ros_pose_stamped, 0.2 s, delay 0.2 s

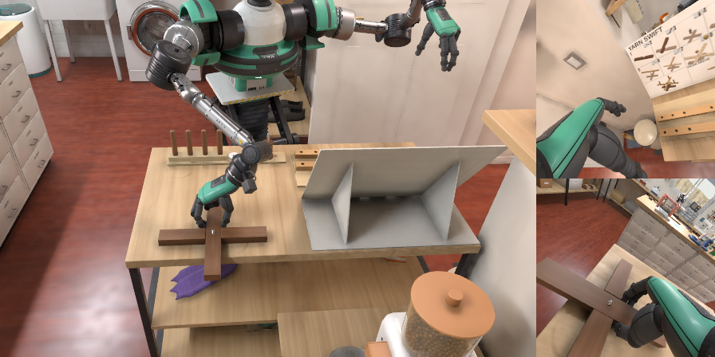R 582 -354 17, 8 -4 -100, -38 -93 0, 30, tips 15 25 124, 23 70 125, 6 70 125, -10 43 56, -22 41 51. L 467 359 299, 0 0 -100, -100 0 0, 96, tips 15 12 123, 23 -106 124, 6 -106 125, -10 -40 66, -22 -39 60. Base. Camera 1338 -581 757, -71 35 -61, 42 91 3
right_pose: {position: {x: 0.5819, y: -0.3543, z: 0.0170}, orientation: {x: 0.980, y: -0.192, z: 0.041, w: 0.011}}
right_gripper: {position: 0.0298}
right_thumb: {thumb_x: 0.0145, thumb_y: 0.0254, thumb_z: 0.1240}
right_index: {index_x: 0.0229, index_y: 0.0700, index_z: 0.1251}
right_middle: {middle_x: 0.0064, middle_y: 0.0704, middle_z: 0.1248}
right_ring: {ring_x: -0.0101, ring_y: 0.0427, ring_z: 0.0556}
right_little: {little_x: -0.0219, little_y: 0.0415, little_z: 0.0506}
left_pose: {position: {x: 0.4667, y: 0.3594, z: 0.2994}, orientation: {x: 0.707, y: -0.707, z: 0.001, w: 0.002}}
left_gripper: {position: 0.0960}
left_thumb: {thumb_x: 0.0151, thumb_y: 0.0123, thumb_z: 0.1230}
left_index: {index_x: 0.0232, index_y: -0.1056, index_z: 0.1243}
left_middle: {middle_x: 0.0061, middle_y: -0.1062, middle_z: 0.1253}
left_ring: {ring_x: -0.0098, ring_y: -0.0404, ring_z: 0.0664}
left_little: {little_x: -0.0215, little_y: -0.0388, little_z: 0.0602}
base: {forward: 0.0000, left: 0.0000, turn_left: 0.000}

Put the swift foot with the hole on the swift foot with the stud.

right_pose: {position: {x: 0.5602, y: -0.3461, z: 0.0169}, orientation: {x: 0.980, y: -0.192, z: 0.042, w: 0.011}}
right_gripper: {position: 0.0147}
right_thumb: {thumb_x: 0.0174, thumb_y: 0.0582, thumb_z: 0.1111}
right_index: {index_x: 0.0218, index_y: 0.0535, index_z: 0.1202}
right_middle: {middle_x: 0.0060, middle_y: 0.0537, middle_z: 0.1188}
right_ring: {ring_x: -0.0106, ring_y: 0.0423, ring_z: 0.0560}
right_little: {little_x: -0.0214, little_y: 0.0413, little_z: 0.0509}
left_pose: {position: {x: 0.4665, y: 0.3595, z: 0.2996}, orientation: {x: 0.707, y: -0.707, z: 0.001, w: 0.001}}
left_thumb: {thumb_x: 0.0150, thumb_y: 0.0120, thumb_z: 0.1231}
left_index: {index_x: 0.0226, index_y: -0.1057, index_z: 0.1242}
left_middle: {middle_x: 0.0054, middle_y: -0.1062, middle_z: 0.1253}
left_ring: {ring_x: -0.0098, ring_y: -0.0404, ring_z: 0.0662}
left_little: {little_x: -0.0214, little_y: -0.0388, little_z: 0.0605}
base: {forward: 0.0001, left: 0.0000, turn_left: 0.000}
